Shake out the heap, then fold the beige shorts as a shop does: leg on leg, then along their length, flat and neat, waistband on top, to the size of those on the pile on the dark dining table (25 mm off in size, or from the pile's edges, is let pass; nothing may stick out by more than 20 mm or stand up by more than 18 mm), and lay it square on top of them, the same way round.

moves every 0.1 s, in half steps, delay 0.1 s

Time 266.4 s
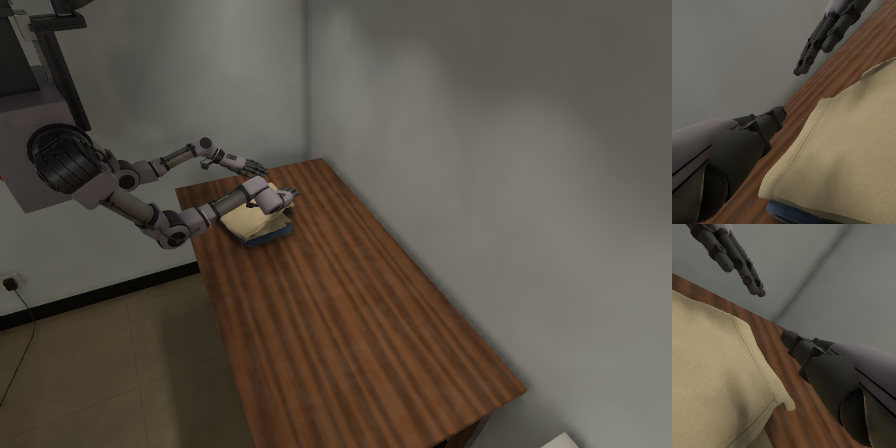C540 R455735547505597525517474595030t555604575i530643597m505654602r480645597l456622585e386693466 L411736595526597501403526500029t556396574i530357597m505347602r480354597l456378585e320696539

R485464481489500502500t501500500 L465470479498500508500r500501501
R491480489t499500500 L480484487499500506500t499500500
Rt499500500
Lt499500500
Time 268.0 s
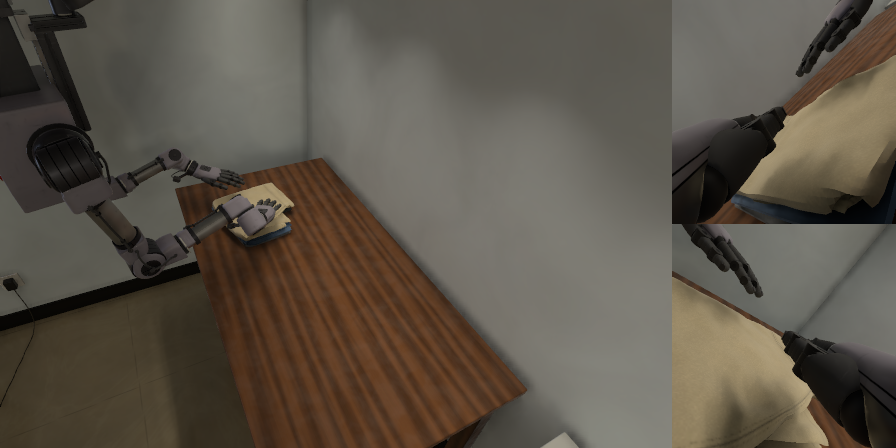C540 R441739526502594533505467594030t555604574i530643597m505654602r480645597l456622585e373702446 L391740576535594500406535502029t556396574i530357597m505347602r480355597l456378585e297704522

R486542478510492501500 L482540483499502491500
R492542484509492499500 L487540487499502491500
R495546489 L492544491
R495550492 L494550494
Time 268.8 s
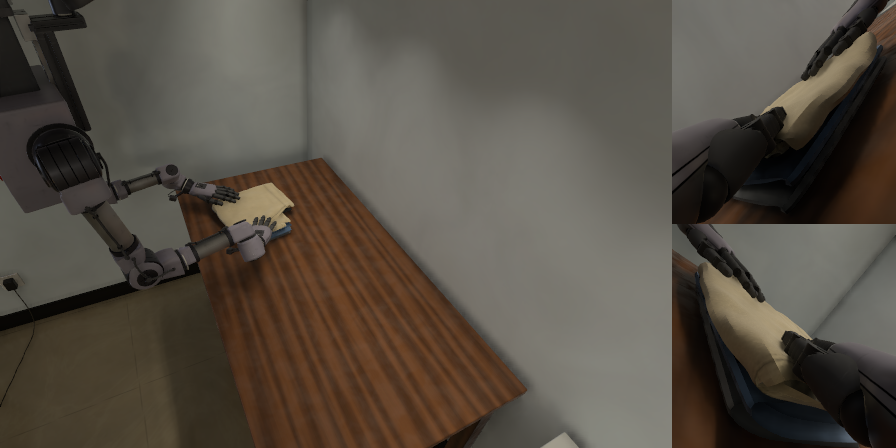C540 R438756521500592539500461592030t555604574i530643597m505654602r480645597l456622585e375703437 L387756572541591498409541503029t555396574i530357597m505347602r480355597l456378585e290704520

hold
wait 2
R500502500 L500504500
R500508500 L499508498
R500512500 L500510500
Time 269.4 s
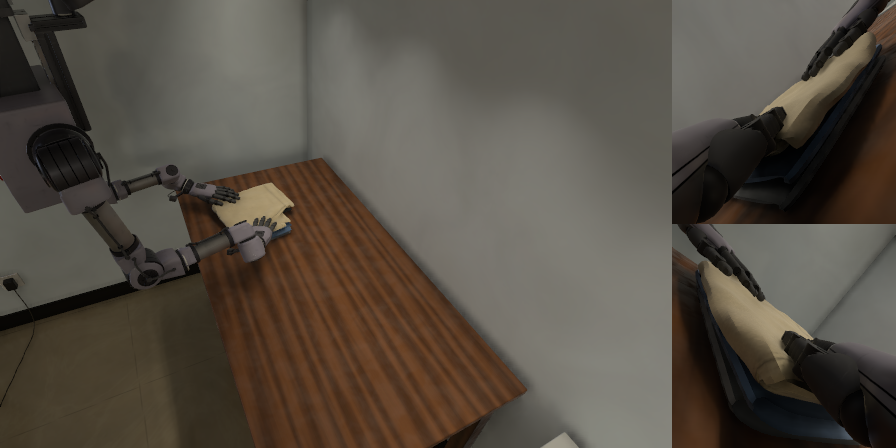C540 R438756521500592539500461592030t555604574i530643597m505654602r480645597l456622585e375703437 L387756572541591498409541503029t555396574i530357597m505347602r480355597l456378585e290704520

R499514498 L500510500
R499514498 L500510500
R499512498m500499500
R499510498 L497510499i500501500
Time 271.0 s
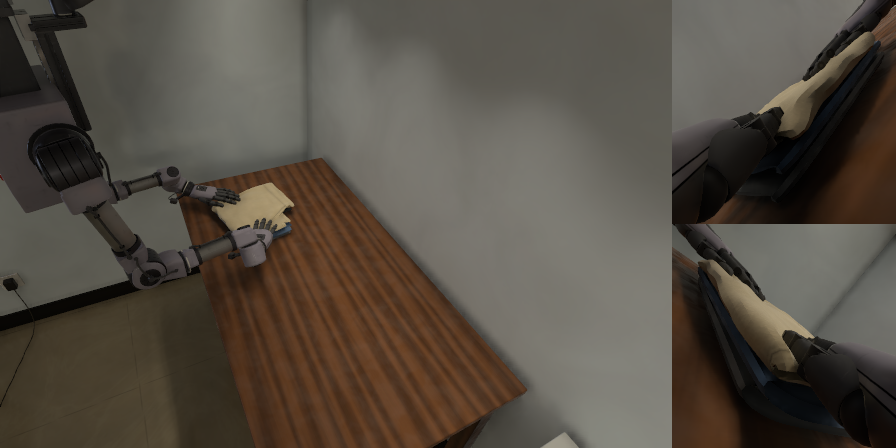C540 R438759521500591542499458591030t556604574i530644596m505655600r480645597l456622585e376703436 L388759572543590498410543503030t553395574i530356596m505346601r480355597l456378585e290704521

Ri499495506 Li499504504
Rm500493507r500497502 L494514499m500503503
Ri499494506m500493507
Ri499494506m500493507r500498502 Li499504504
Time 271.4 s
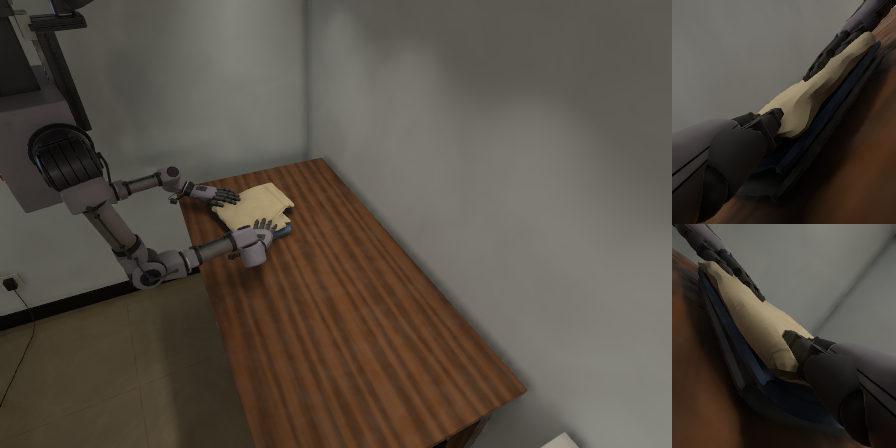C540 R438759521500591542499458591030t556604574i530644596m505654601r480645597l456622585e376703436 L388759572543590498410543503030t553396575i530356596m505346601r480355598l456378585e290704521

L493516497t498499500m500503503
Rr500498503 Li499504505
Rm500493508 Lr500501501
Ri499494506r500499502
Lm500503504
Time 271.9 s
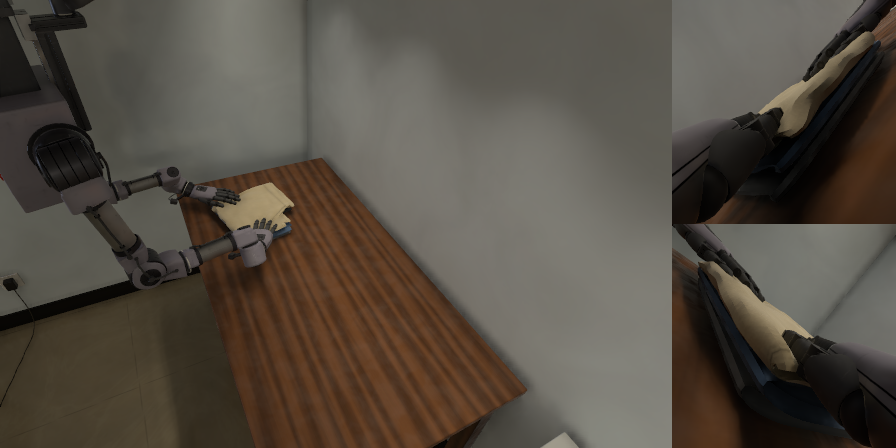C540 R438759521500590543499457590030t556604574i530644596m505654601r480644598l456622585e376703436 L388759572543590498410543503029t553395574i530356596m505346601r480355598l456378585e290704521

Ri499494507
R496510493m500492508 L494508499m500504504r500502501
R496498493 L494498499i499505506
R497482495 L496482498
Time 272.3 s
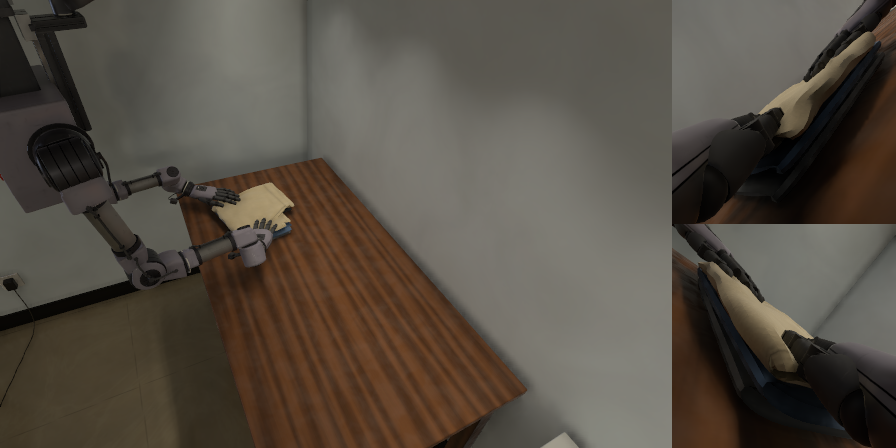C540 R438758521500591542499458591028t556604574i530642598m505652603r480644599l456622585e376703436 L388758572543590498410543503028t553395574i530357598m505348603r480356598l456378585e290704521

R496464498r500499500 L496462498
R498450501491500501500i500498502m500497503r500501499 L501448497502500506500i500502502m500500501r500499500
R500440504486500500500i500502497m500501499 L504442500501504513500t501500500i500498498m500498498
R502440503481500500500i501505495m500505495r500501499 L507440503502506518500t503501500i500496496m500497497r500499499
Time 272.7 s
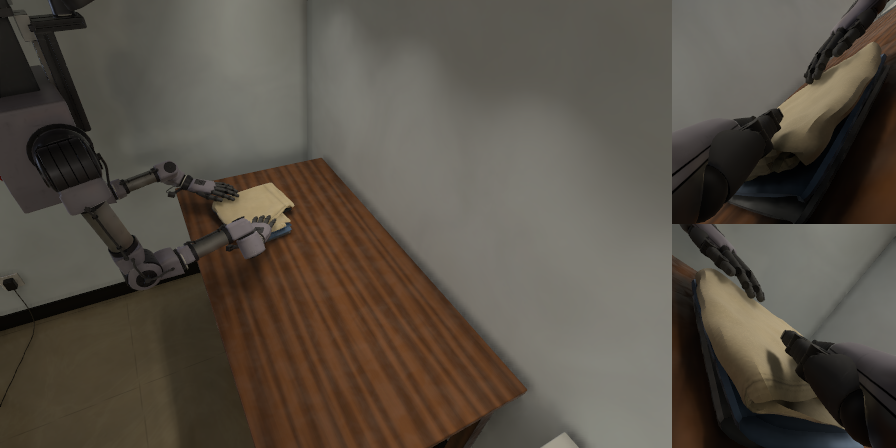C540 R437749521500593536499464593024t556604574i530638602m505647608r480645598l456622585e373703437 L387748571537593498407537505025t552395575i530360601m505349604r480356598l456378585e291704519

R501438502478498500500i501505495m500506494 L507438503501508521500t503501500i500497496
R500442500478498500500 L507442500502508522500i500498497
R501440497478498500500 L507440500503508524500i500500499
R501440497477498501500t499500500i500500499m500501499 L510440501502508522500i500501500
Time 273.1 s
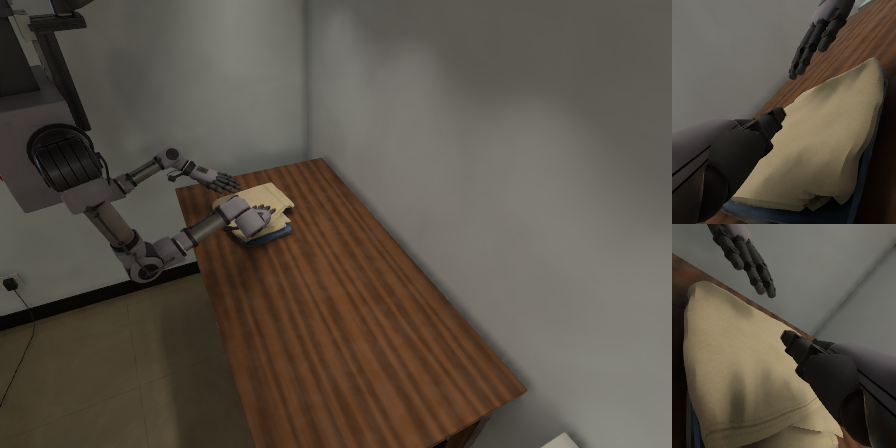C540 R437738520500597523499477597029t556604574i530643597m505653603r480644598l456622585e373703443 L388737572524597499404524510028t555396575i530359600m505346602r480356597l456378585e297704519

R500440496477498501500 L510440501502508522500i500501500
R500442493478500500500 L509442504502508522500i500497496
R501442490478498500500 L510442501502510522500
R499446491479498501500 L510446501501508521500
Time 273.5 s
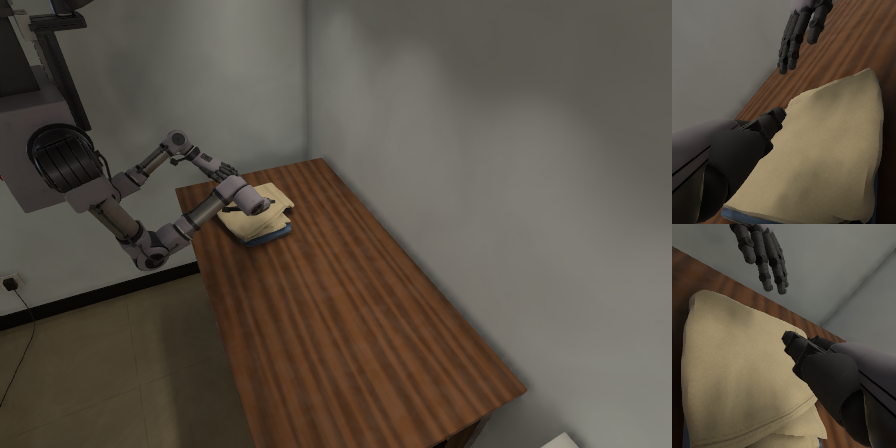C540 R437723517500600505498495600030t555604574i530643596m505654602r480644598l456622585e374700454 L389723572506600500402506517027t555396575i530361602m505346602r480356597l456378585e314701521

R501458494484498501500 L508458502501506516500
R500472496488498500500 L504474500500504512500
L502490499
hold
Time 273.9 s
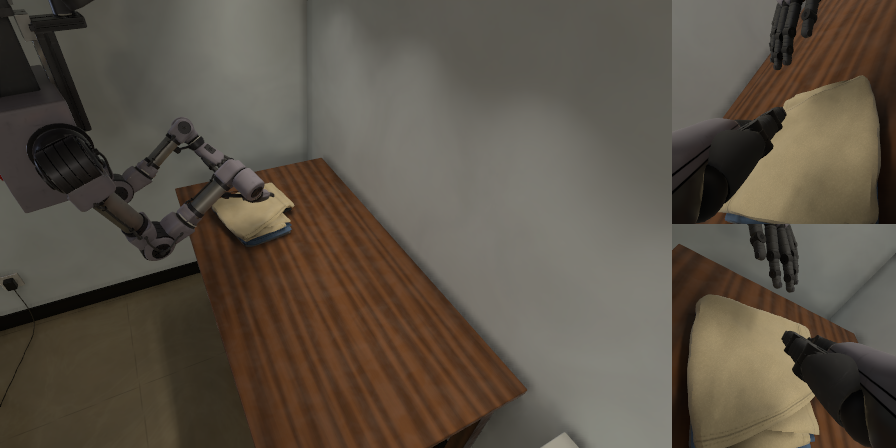C540 R437717516500600497497503600030t555604574i530643596m505654602r480644598l456622585e376698459 L390717572498600501402498520028t555396575i530360601m505346602r480356597l456378585e322699522

hold
hold
L495510496500500496500
L487522491498498489500
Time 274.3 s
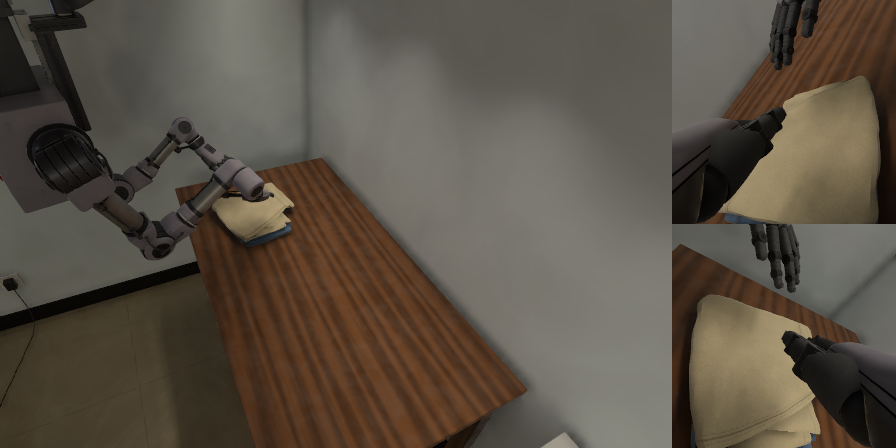C540 R437717516500600496497504600030t555604574i530643596m505654602r480644598l456622585e376698460 L390717572498600500402498520028t555396575i530360601m505346602r480356597l456378585e322698522

L480536487498496485500
L476546485497494481500
L475550483498494478500
L476552485497494476500
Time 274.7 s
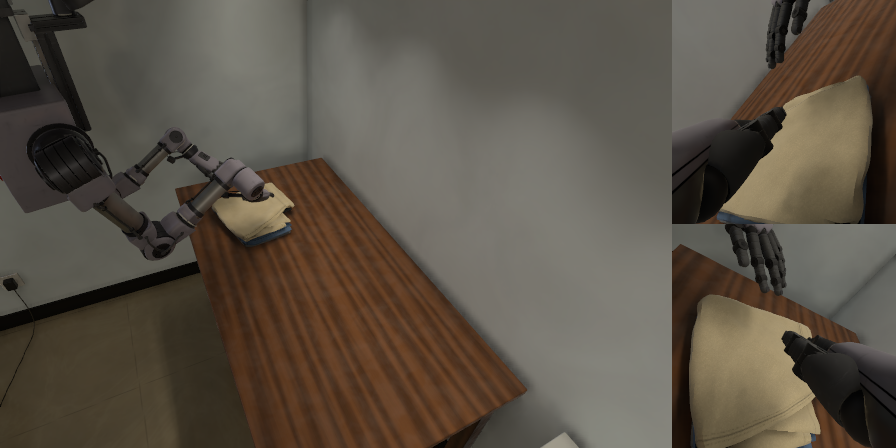C540 R437717516500600496497504600030t555604574i530643596m505654602r480644598l456622585e376698460 L386726569512599499402512516028t555396575i530360601m505346602r480356597l456378585e307703517

L477554486497494476500
L479552490497494476500
L482552490497494476500
L482554490498494478500
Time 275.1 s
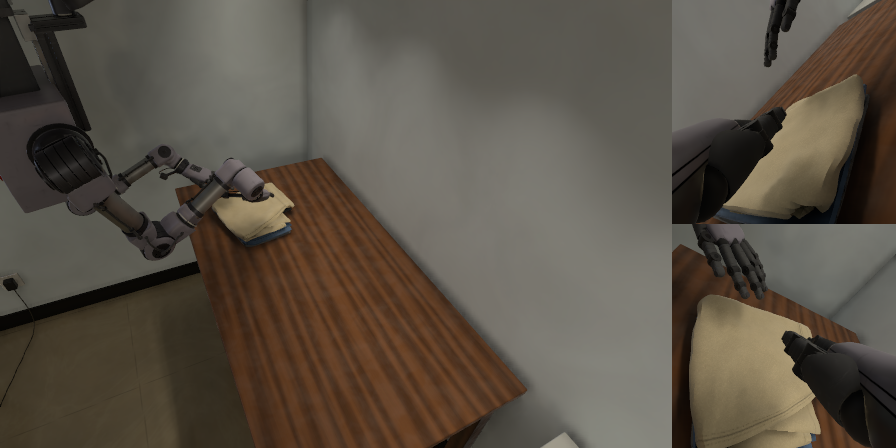C540 R437717516500600496497504600030t555604574i530643596m505654602r480644598l456622585e376698460 L382736566527596497405528512028t555396575i530360601m505346602r480356597l456378585e294704515

L483554492497494481500
L485556495498496482500
L489554498
L489552498
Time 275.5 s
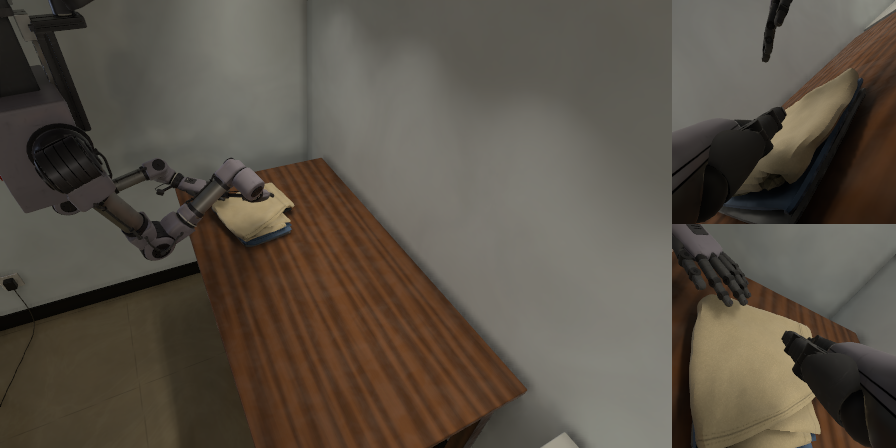C540 R437717516500600496497504600030t555604574i530643596m505654602r480644598l456622585e376698460 L379749565540591496409541508028t555396575i530360601m505346602r480356597l456378585e281704515

L493544500
L496532500
L498516501
Li500501500
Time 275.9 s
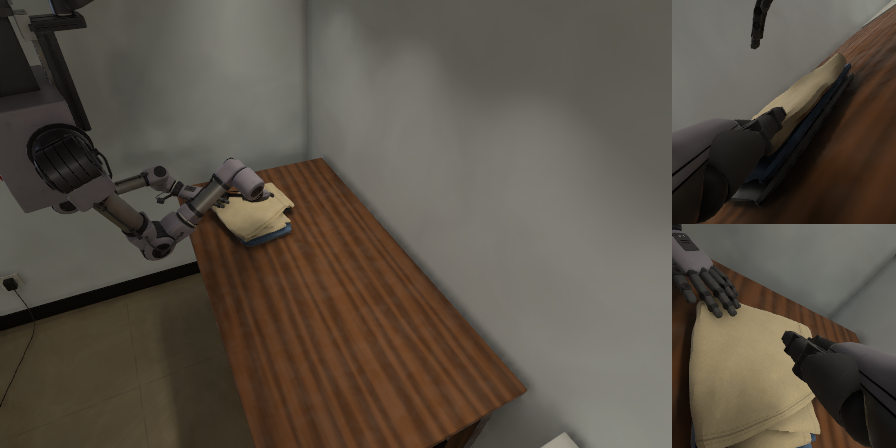C540 R437717516500600496497504600030t555604574i530643596m505654602r480644598l456622585e376698460 L378756565541591497409541508028t555396575i530359600m505346601r480355597l456378585e280704516

Li500497495
Li500500498m500501501
L499504498i501495492r500500501
L499508498i500499496
L500512500i500498496r500501502
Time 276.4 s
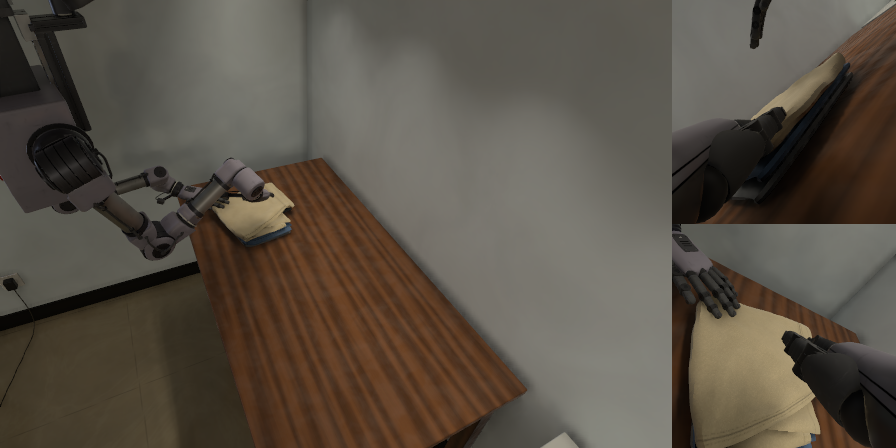C540 R437717516500600496497504600030t555604574i530643596m505654602r480644598l456622585e376698460 L378756565541591497409541508029t555396575i530357598m505346601r480354596l456378585e280704516

L498514501i500497493
L497516499r500501501
L497516499m500502503
L499514498i500499500r500501500
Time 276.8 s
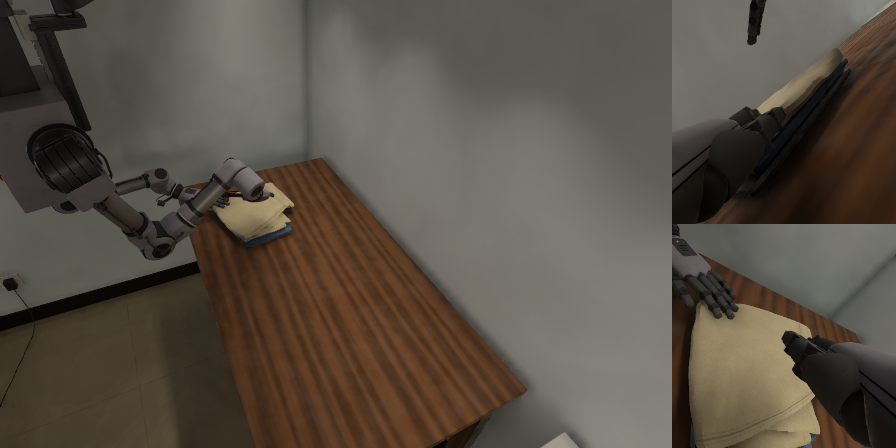C540 R437717516500600496497504600030t555604574i530643596m505654602r480644598l456622585e376698460 L378758565541591497409541508031t555396575i531354591m505345600r480354596l456378585e280704517

L497516499i500501502m500503504
L497518499i500502503m500504504
L497520499i500503505
L496520498m500506506r500502501
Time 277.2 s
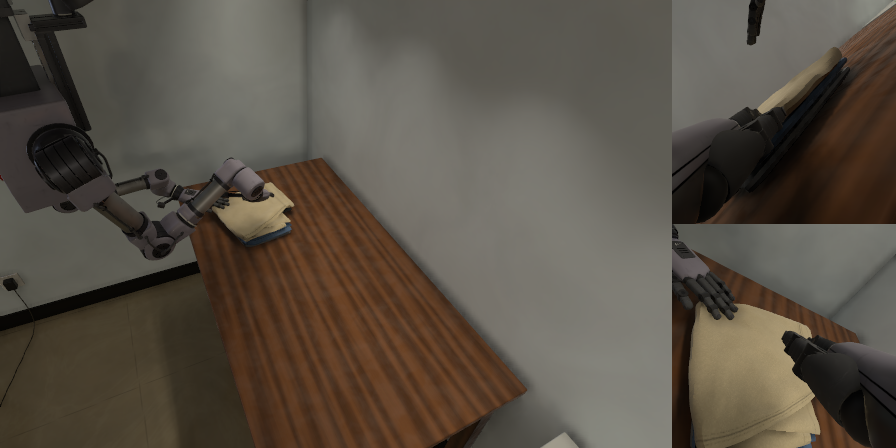C540 R437717516500600496497504600030t555604574i530643596m505654602r480644598l456622585e376698460 L378760565543590497410543508032t555396575i531354591m505344599r480353595l456378585e280703517

L496522498r500503502
L496522498i499505506m500507508r500503502
L494522499i499506507m500508509r500503502
L494524499i499506508m500509510r500502501
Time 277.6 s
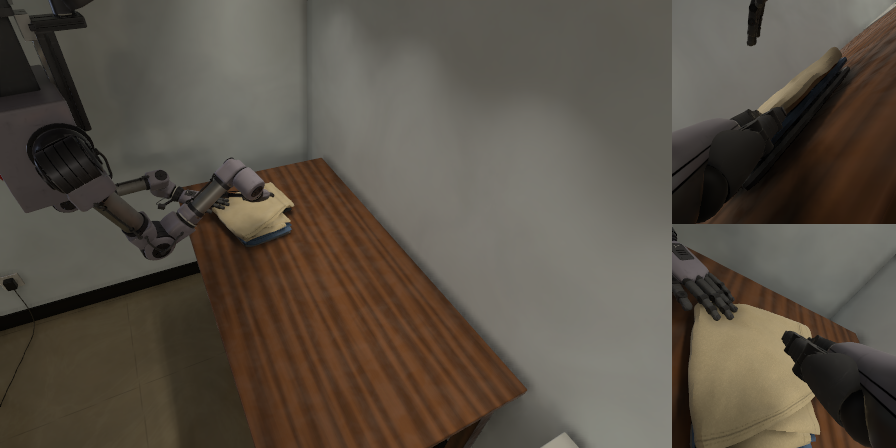C540 R437717516500600496497504600030t555604574i530643596m505654602r480644598l456622585e376698460 L378761565545589497411545509032t555396575i531353592m505343598r479352593l456378585e280703518

L494526499i499507509m500510511r500502500
Li499508510m500510512r500502500
L493524497i499510511m500511513r500502501
L493526497i499511513m500513514r500503502
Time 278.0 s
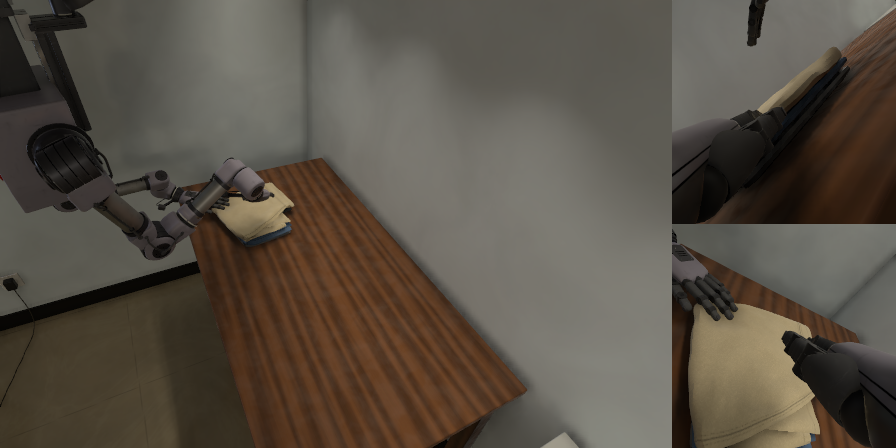C540 R438717516500600496497504600030t555604574i530643596m505654602r480644598l456622585e376698460 L378761565546589497412546509033t555396575i531352591m505342597r479351590l456378585e280703519

Li498512514m500514515r501506507
L493526497i498513515m500515516r501507508
L493528497i498514515m500516516r501506508
Li498514515m500516517r501505507
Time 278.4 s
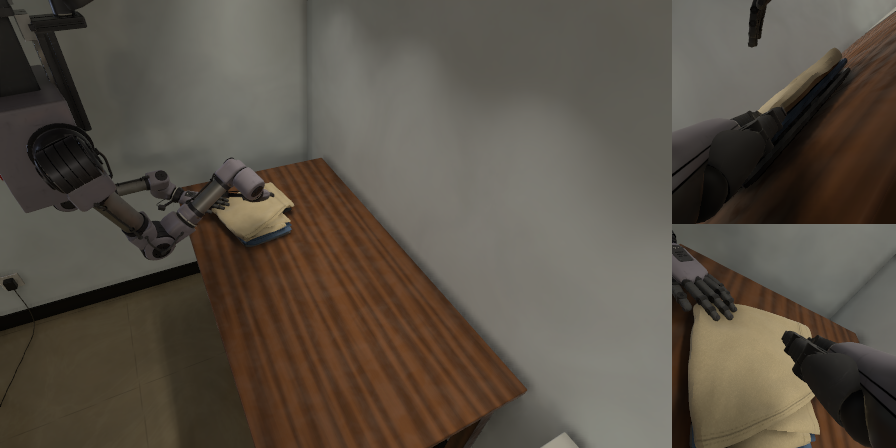C540 R438717516500600496497504600030t555604574i530643596m505654602r480644598l456622585e376698460 L379761565547588497412547509033t555396575i531353592m505343597r480353593l456378585e280703519

Li498515516m500517517r501505508
L491530496i498516516m500517518r501505507
Li498516517m500518518r501506508
Li498517517m500518518r501507508
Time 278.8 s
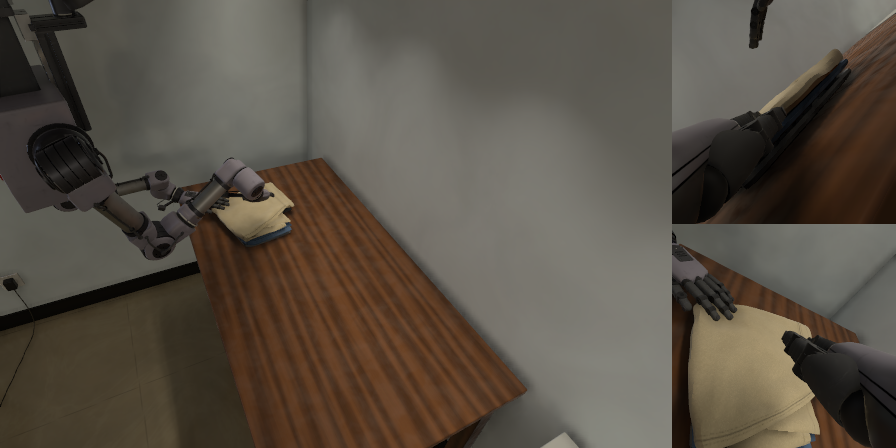C540 R438717516500600496497504600030t555604574i530643596m505654602r480644598l456622585e376698460 L379761565548588497413548509032t555396575i531354594m505344599r480354595l456378585e279703519

Li498517517m500519518
Li498518517m500519518
Lm500519518r501507507
L491532496i498518517m500520518
L489532498i498519517r501506507
L489532498
L489532498
L489532498
L489532498i498519516m500519516
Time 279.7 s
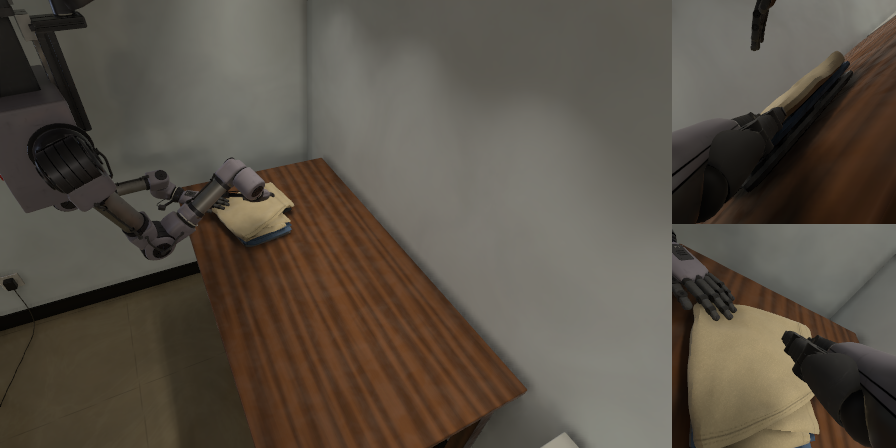C540 R438717516500600496497504600030t555604574i530643596m505654602r480644598l456622585e376698460 L379760565548588497413548509029t555396575i530356596m505347602r480356598l456378585e279703519

hold
L489532498
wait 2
Lr501504504
L489528498m500517515
L489516498
L491502496i498517515
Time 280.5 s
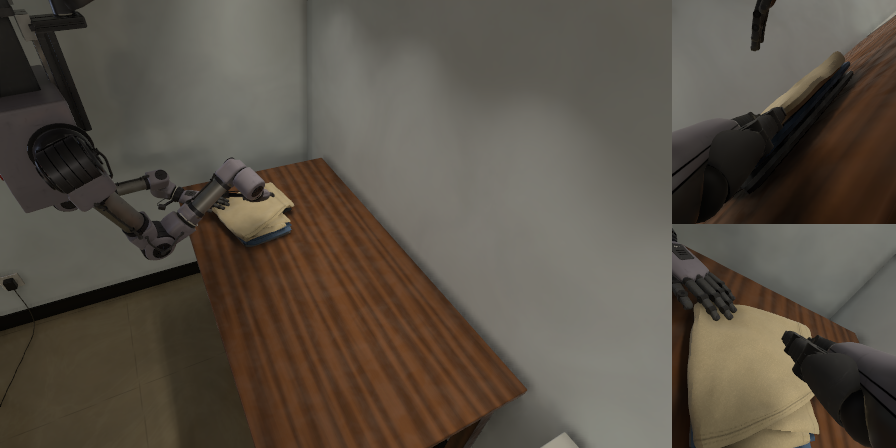C540 R438717516500600496497504600030t555604574i530643596m505654602r480644598l456622585e376698460 L379760565548588497413548509028t555396575i530358597m505348603r480357599l456378585e279703519

L492488498r500503502
L493476500499498517500i498513511m500513511r500501501
L497466502499500517500i499509507m500509507r500499499
L500462504500502519500i499505504m500504503r500497497
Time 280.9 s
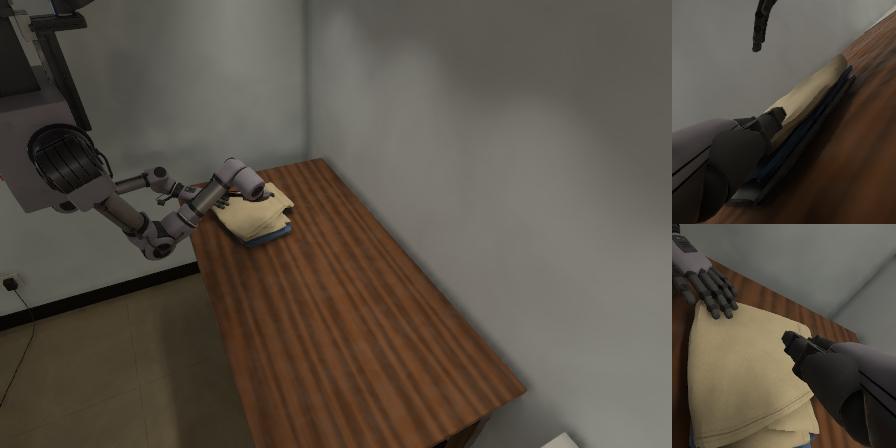C540 R438717516500600496497504600030t555604574i530643596m505654602r480644598l456622585e376698460 L379755565543590496410543508019t555396575i529367607m505357612r480360602l456378585e280704517

L504456510501502521500i500499500r500497497
L501454513501502521500i501494495m500495496r500497497
L497454518500502519500i501488489m500490491
L495456522500502519500i501489489m500490491
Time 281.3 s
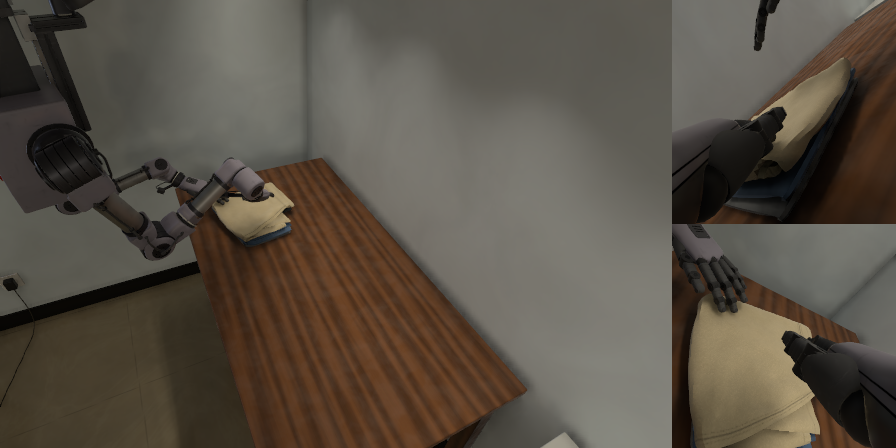C540 R437717516500600496497504600030t555604574i530643596m505654602r480644598l456622585e376698460 L378747566531595496405531510017t555396574i529369609m505360614r480356598l456378585e284704516

L495456525500502519500i501492492m500491492
L495460525501502516500m500495495
L495470522501502513500
L495482515501502509500
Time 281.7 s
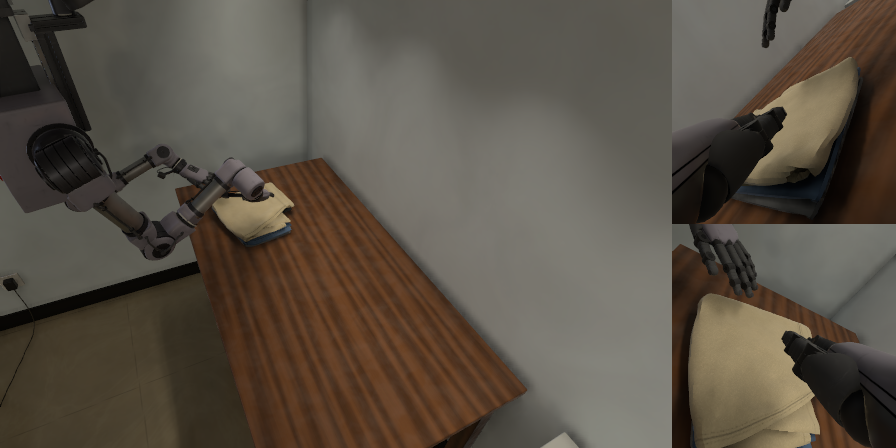C540 R438717516500600496497504600030t555604574i530643596m505654602r480644598l456622585e376698460 L377737571518598496402519511029t555396575i530357597m505347603r480355598l456378585e289704521

Lm500499499
hold
hold
hold
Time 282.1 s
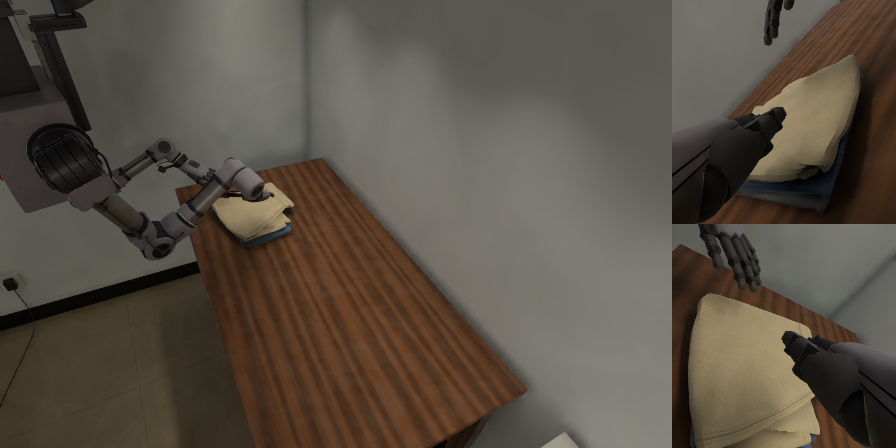C540 R437717516500600496497504600030t555604574i530643596m505654602r480644598l456622585e376698460 L376735573514599497402515512029t555396575i530357597m505346602r480355598l456378585e291704524

hold
L502502499
hold
L502500499
R500500500
hold
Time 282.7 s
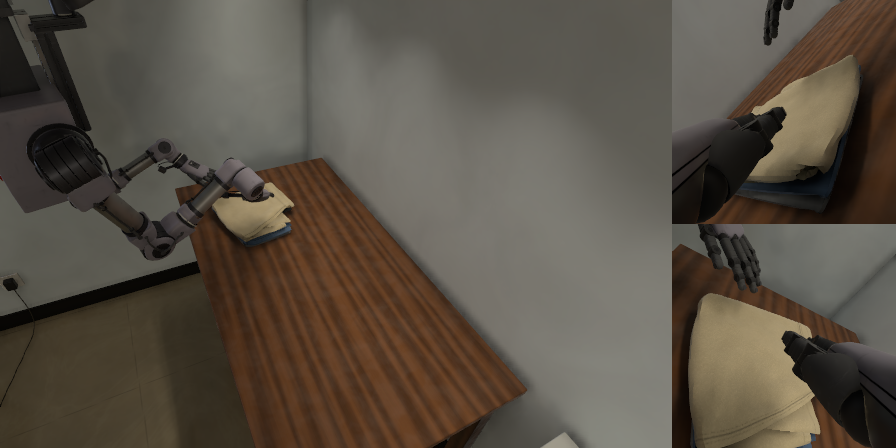C540 R437717516500600496497504600030t555604574i530643596m505654602r480644598l456622585e376698460 L376735573514599497402515512029t555396575i530357597m505346602r480355598l456378585e291704523

L502502499
L504512491498502494500
L507524481498504485500
L505536475498506478500
L507542474497508473500
